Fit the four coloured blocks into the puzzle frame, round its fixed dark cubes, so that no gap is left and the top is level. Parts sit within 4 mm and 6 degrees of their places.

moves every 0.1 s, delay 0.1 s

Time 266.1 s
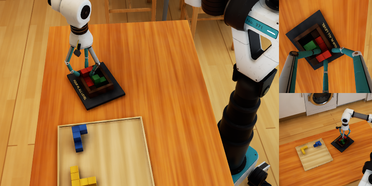C548 R447748499499600502415498553052t500470699i532518699m474516700e488680577

Rt500504500i497498500m502498499
Rt500507500i494497500
Rt500505500i495497500m504497499
hold
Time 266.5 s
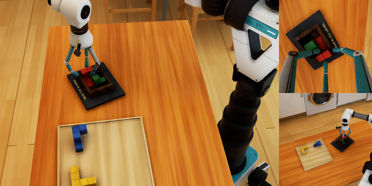C548 R447748499499600502415498553044t500474699i528516699m476514699e488680577

Rt500501500m501499500
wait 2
R502490499
R502481497500501501500
R503473493499503503500
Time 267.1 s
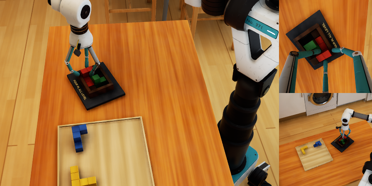C548 R447746499499600502416498553042t500475699i527516699m477513699e488680577

R503470487498506506500
R505471479496509512500
R507474472493512518500
R508479469490514523500
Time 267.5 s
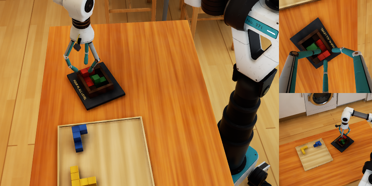C548 R447738494489599499420492560042t500475699i527516699m477513699e487679576

R509484469488515526500
R509489470485515526500
R509493471483514525500
R508495472481513524500
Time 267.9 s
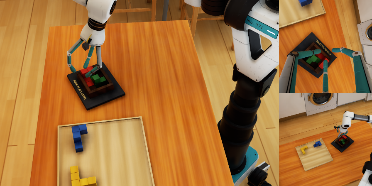C548 R447734484462592490435481574042t500475699i527516699m477513699e488679578

R508495471479513522500
R507495466477514517500e501499501
R507496461476515511500e494499492
R506497454474517503500
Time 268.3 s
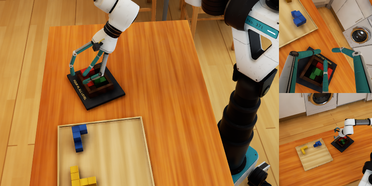C548 R447732474443579478450488586042t500475699i527516699m477513699e488679578

R505498449474519496500
R502499450479519488500
R501500453486518480500
R499501458493516475500
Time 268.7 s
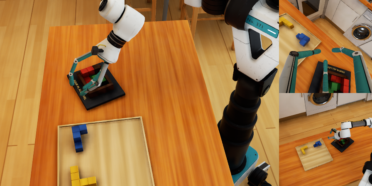C548 R448732458444578471468512594042t500475699i527516699m477513699e482680567

R499501461499515472500
R499502464503514471500
R499502466507514471500
R499504466509514472500
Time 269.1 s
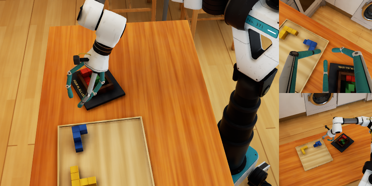C548 R448734448466592479488518598042t500475699i527516699m477513699e474682550

R499505465511514473500
R499508464512514474500
R499510464512514477500
R500509471510511483500
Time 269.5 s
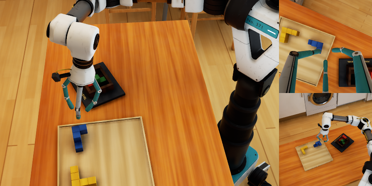C548 R449737438491599494506507600042t500475699i527516699m477513699e470683528

R501507481506508490500
R502505490
R502503496501502499500
R502502499
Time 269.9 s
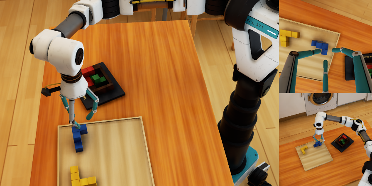C548 R449739433500600500514500599042t500475699i527516699m477513699e470683519

hold
hold
hold
Rt500483500i496498500m498501500
Rt500479502
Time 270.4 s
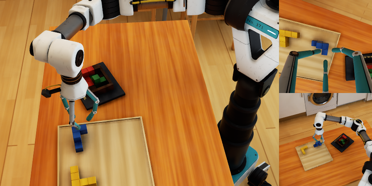C548 R449740433500600500514500599042t500475699i527516699m477513699e470684518

Rt500479501
Rt500483500
hold
hold
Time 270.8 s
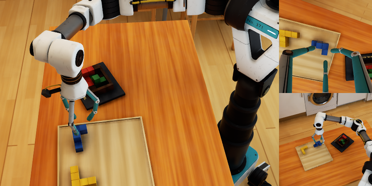C548 R449740433500600500514500599059t500448700i523514699m475514699e470684518

hold
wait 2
R501507500
R501514499
R501521500
